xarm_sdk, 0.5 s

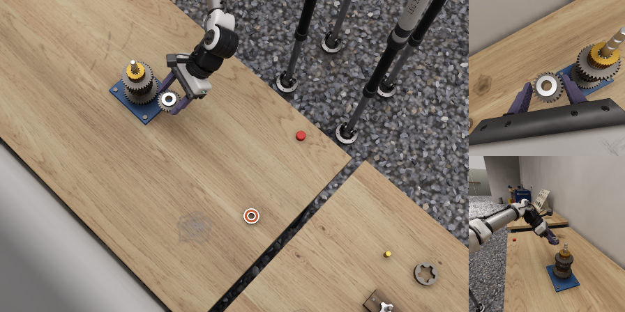R 771 -129 147, 65 -20 -73, -29 -96 0, 59. Base. Camera 1119 390 1528, -24 -20 -95, -69 72 2
arm.set_servo_cartesian([771.5, -128.6, 147.4, -179.7, -43.1, -17.1])
arm.set_gripper_position(459)
base.move(0.0, 0.0, 0.0)

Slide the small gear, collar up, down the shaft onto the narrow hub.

arm.set_servo_cartesian([770.4, -214.9, 229.8, -179.7, -43.4, -21.2])
arm.set_gripper_position(369)
